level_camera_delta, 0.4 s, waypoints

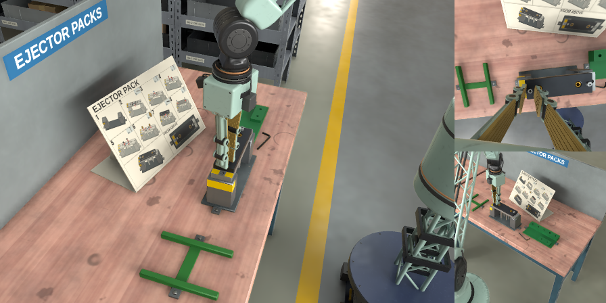R 36 667 810, 0 100 0, 52 0 85, 23. Camera 821, 4 63 78, 100 -6 0

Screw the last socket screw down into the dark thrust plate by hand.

R500502501500496500500
